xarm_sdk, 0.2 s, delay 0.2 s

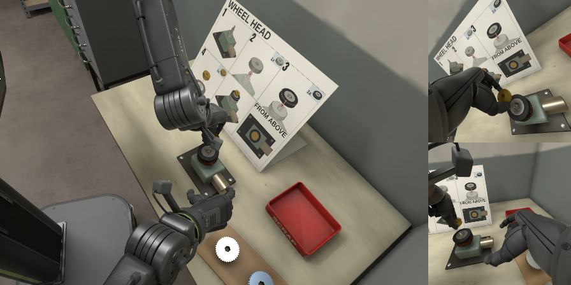R 470 -162 942, 10 70 -71, 99 -14 0, 45, tips 12 0 104, 13 79 105, 5 37 62, -8 34 55, -18 33 50. L 510 -25 940, 0 0 -100, -78 -62 0, 15, tips 14 -20 104, 13 -57 105, 6 -37 53, -8 -36 47, -18 -35 43. Base. Camera 374 -377 1458, 21 53 -82, 96 -25 9
right.set_servo_cartesian([469.6, -162.4, 941.9, 179.9, -45.1, 82.1])
right.set_gripper_position(473)
right.move_thumb(12.3, 0.3, 104.4)
right.move_index(12.7, 78.6, 104.9)
right.move_middle(5.0, 36.8, 62.3)
right.move_ring(-8.4, 33.7, 55.3)
right.move_little(-18.0, 33.1, 50.0)
left.set_servo_cartesian([509.8, -25.5, 940.0, -180.0, -0.1, -51.6])
left.set_gripper_position(153)
left.move_thumb(13.7, -20.2, 104.3)
left.move_index(13.2, -57.1, 104.8)
left.move_middle(5.8, -37.5, 52.8)
left.move_ring(-8.2, -35.5, 47.1)
left.move_little(-18.1, -34.9, 43.1)
base.move(0.0, 0.0, 0.0)

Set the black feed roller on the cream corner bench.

right.set_servo_cartesian([496.6, -90.4, 933.9, 180.2, -45.2, 91.8])
right.set_gripper_position(471)
right.move_thumb(12.3, 0.4, 104.4)
right.move_index(12.7, 78.7, 104.9)
right.move_middle(5.0, 36.8, 61.6)
right.move_ring(-8.5, 33.7, 54.5)
right.move_little(-17.5, 33.2, 49.3)
left.set_servo_cartesian([564.4, 49.7, 951.9, -180.1, 0.0, -41.4])
left.set_gripper_position(4)
left.move_thumb(15.0, -36.2, 100.3)
left.move_index(15.3, -41.1, 99.8)
left.move_ring(-8.3, -34.9, 47.4)
left.move_little(-17.9, -34.9, 43.1)
